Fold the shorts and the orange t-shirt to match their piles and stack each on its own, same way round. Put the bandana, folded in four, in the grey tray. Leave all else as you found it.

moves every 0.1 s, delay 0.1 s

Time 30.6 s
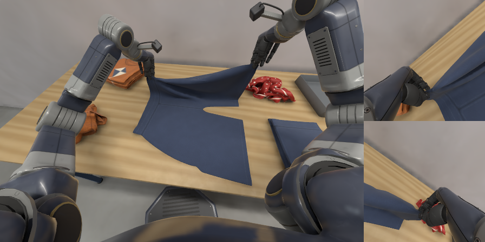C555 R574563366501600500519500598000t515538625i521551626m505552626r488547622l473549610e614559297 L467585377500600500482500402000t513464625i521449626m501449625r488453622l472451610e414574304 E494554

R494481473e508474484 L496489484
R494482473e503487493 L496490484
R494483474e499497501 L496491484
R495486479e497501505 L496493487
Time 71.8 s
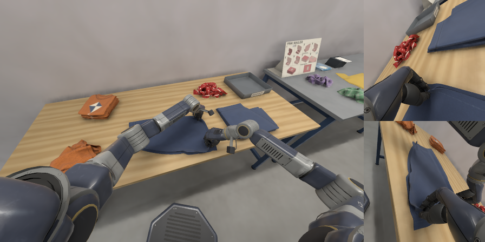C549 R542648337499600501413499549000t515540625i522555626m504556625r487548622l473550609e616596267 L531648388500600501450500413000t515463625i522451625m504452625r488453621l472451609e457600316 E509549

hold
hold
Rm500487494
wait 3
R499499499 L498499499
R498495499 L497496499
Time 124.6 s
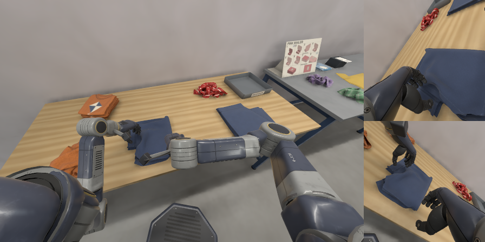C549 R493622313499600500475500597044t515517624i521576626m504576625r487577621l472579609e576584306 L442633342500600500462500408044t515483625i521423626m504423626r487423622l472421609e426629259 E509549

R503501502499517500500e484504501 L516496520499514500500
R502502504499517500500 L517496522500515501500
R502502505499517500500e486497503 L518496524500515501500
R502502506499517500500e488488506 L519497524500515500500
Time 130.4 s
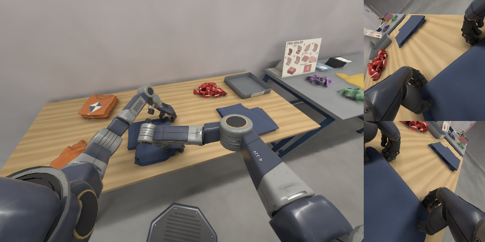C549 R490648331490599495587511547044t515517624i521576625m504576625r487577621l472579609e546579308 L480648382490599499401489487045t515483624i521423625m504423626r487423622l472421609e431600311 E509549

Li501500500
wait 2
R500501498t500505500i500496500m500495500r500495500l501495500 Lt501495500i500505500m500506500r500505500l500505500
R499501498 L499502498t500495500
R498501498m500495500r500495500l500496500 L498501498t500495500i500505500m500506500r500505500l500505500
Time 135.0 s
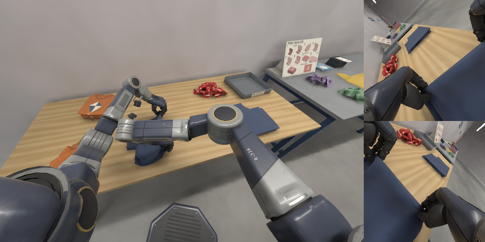C549 R483632327500600500588500548000t520538623i522555627m504550627r488547622l472549609e534568307 L472632380499600500401499487003t517467624i522449626m504450627r487451623l472451609e425599309 E509549

hold
hold
hold
Ri497473487
hold
hold
Rt500538478
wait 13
R501497498 L501497499
R501493498e499494500 L501493499e499492501
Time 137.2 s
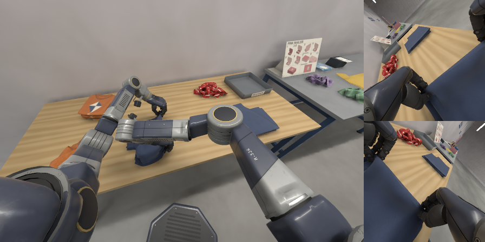C549 R483632328500600500588500548000t521539623i522556627m504550627r488547622l472549609e534568307 L472633380499600500401499487003t517467624i522449626m504450627r487451623l472451609e425599309 E509549

R501488499e499488500 L501487499e499486500
R500484499e499484499 L500482499e501482500
R501480498e499481500 L501479498e501480500
R501475498e500479500 L501476498e501478501
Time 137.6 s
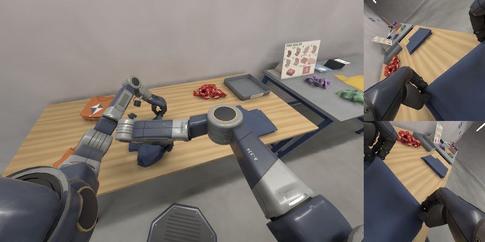C549 R483632327500600500588500548000t521539623i522556627m504550627r488547622l472549609e534569307 L472632380499600500401499487003t517467624i522449626m504450627r487451623l472451609e424600309 E509549

R501473499e500477500 L501473499e501477502
R501476499e500479500 L501475499e501478502
R501479498e500481500 L501478499e501479501
R501481498e500481500 L501481499e501480501
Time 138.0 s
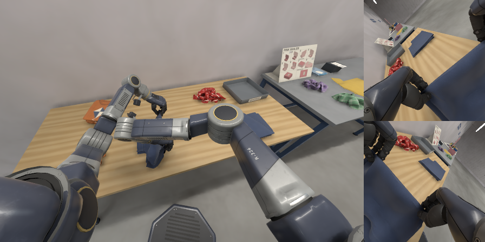C549 R483630328500600500588500548000t521539623i522556627m504550627r488547622l472549609e534568307 L472631380499600500401499487003t517467624i522449626m504450627r487451623l472451609e424599309 E509549

R501482498e499482500 L501482499e501480501
R501480498e499481500 L501480499e501480501
R501480499e499481500 L501479499e501480501
R501480499e499482500 L501479499e501480501
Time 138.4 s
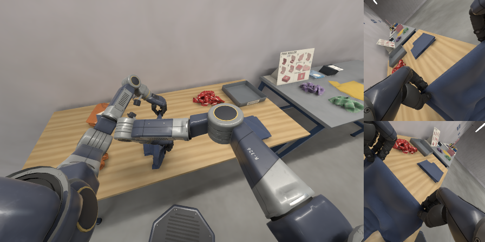C549 R483630327500600500588500548000t521539623i522556627m504550627r488547622l472549609e534568307 L472631380499600500401499487003t517467624i522449626m504450627r487451623l472451609e424599309 E509549

R501481498e500482500 L501480498e501480501
R501481498e499481500 L501480498e501480500
R501480498e499480500 L500479499e501479501
R501479498e500481500 L500479499e501479501
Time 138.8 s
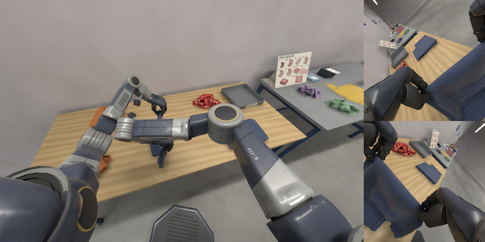C549 R483630327500600500588500548000t521539623i522556627m504550627r488547622l472549609e534568307 L472631380499600500401499487003t517467624i522449626m504450627r487451623l472451609e424599309 E509549

R501479499e500481500 L501479499e501479501
R501480499e500481500 L501480499e501479501
R501480498e499480500 L501480499e501479501
R501480498e499480500 L501479498e501479501
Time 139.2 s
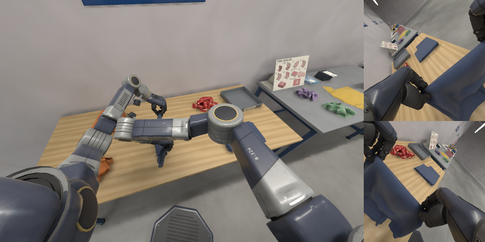C549 R483630327500600500588500548000t521539623i522556627m504550627r488547622l472549609e534568307 L472631380499600500401499487003t517467624i522449626m504450627r487451623l472451609e424599309 E509549

R501479498e500480500 L501478498e501479501
R501479498e500481500 L501479499e501479501
R501480498e500481500 L501480499e501480501
R501481498e500482500 L501480498e501480501
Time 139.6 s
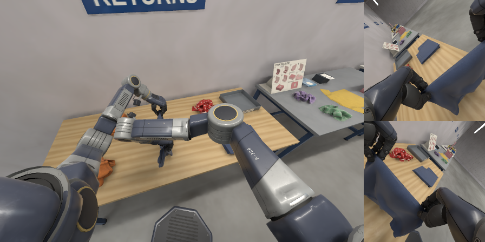C549 R483630327500600500588500548000t521539623i522556627m504550627r488547622l472549609e534568307 L472631380499600500401499487003t517467624i522449626m504450627r487451623l472451609e424599309 E509549

R501481498e500481500 L501480498e501480501
R501482498e499482500 L501482499e501480501
R501486499e499484499 L501486499e502482500
R502492499e499490499 L501491498e502488500
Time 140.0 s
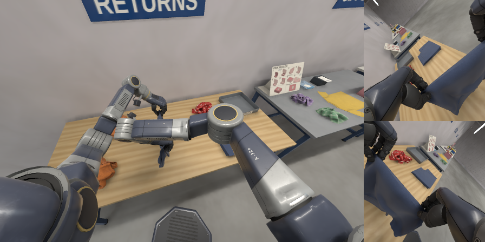C549 R483631327500600500588500548000t521539623i522556627m504550627r488547622l472549609e534568307 L472631380499600500401499487003t517467624i522449626m504450627r487451623l472451609e424599309 E509549

R502497498
hold
hold
hold
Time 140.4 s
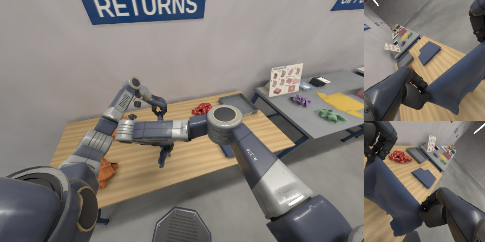C549 R483632327500600500588500548000t521539623i522556627m504550627r488547622l472549609e534568307 L472633380499600500401499487003t517467624i522449626m504450627r487451623l472451609e424599308 E509549

hold
R501498498
hold
hold
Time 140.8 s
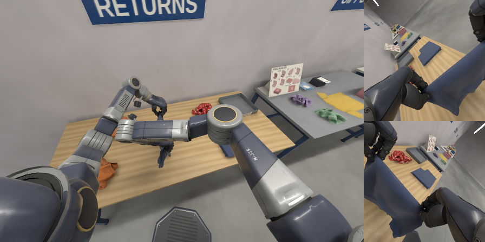C549 R483632327500600500588500548000t521539623i522556627m504550627r488547622l472549609e534568307 L472633379499600500401499487003t517467624i522449626m504450627r487451623l472451609e424599308 E509549

hold
hold
hold
hold
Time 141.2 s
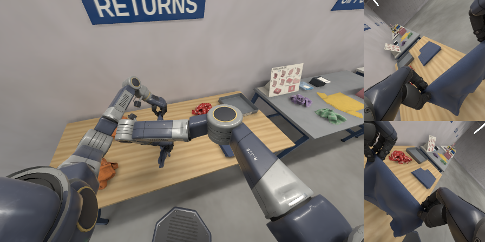C549 R483632327500600500588500548000t521539623i522556627m504550627r488547622l472549609e534568307 L472633379499600500401499487003t517467624i522449626m504450627r487451623l472451609e424599308 E509549

hold
hold
hold
hold
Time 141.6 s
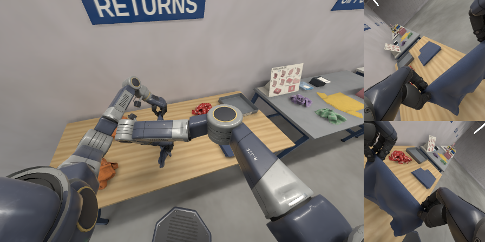C549 R483632327500600500588500548000t521539623i522556627m504550627r488547622l472549609e534568307 L472633379499600500401499487003t517467624i522449626m504450627r487451623l472451609e424599308 E509549

hold
hold
hold
hold
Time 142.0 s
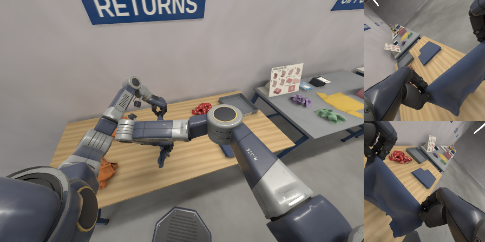C549 R483632327500600500588500548000t521539623i522556627m504550627r488547622l472549609e534568307 L472633379499600500401499487003t517467624i522449626m504450627r487451623l472451609e424599308 E509549

hold
hold
hold
hold
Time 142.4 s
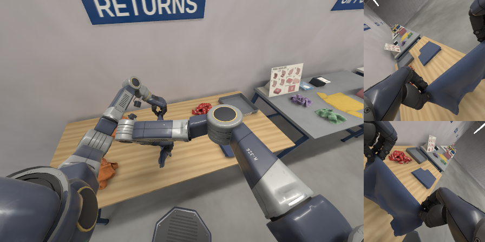C549 R483632327500600500588500548000t521539623i522556627m504550627r488547622l472549609e534568307 L472633379499600500401499487003t517467624i522449626m504450627r487451623l472451609e424599308 E509549

hold
hold
hold
hold
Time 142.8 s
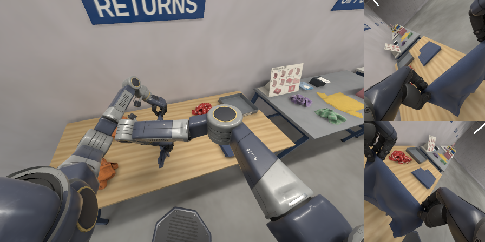C549 R483632327500600500588500548000t521539623i522556627m504550627r488547622l472549609e534568307 L472633379499600500401499487003t517467624i522449626m504450627r487451623l472451609e424599308 E509549

hold
hold
hold
R506498501500498500500 L502498500500497500500
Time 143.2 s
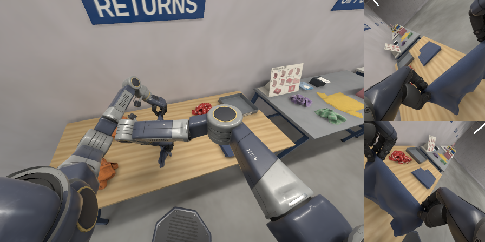C549 R483632327500600500588500548000t521539623i522556627m504550627r488547622l472549609e534568307 L472633379499600500401499487003t517467624i522449626m504450627r487451623l472451609e424599308 E509549

R513498503500495500500e513491505 L503498501500494500500
R521498506500492500500e520486507 L505498502500492500500
R526498508500490500500e528487508 L507498503500490500500
R527498509500489500500e531490507 L508497503501489500500e501504499
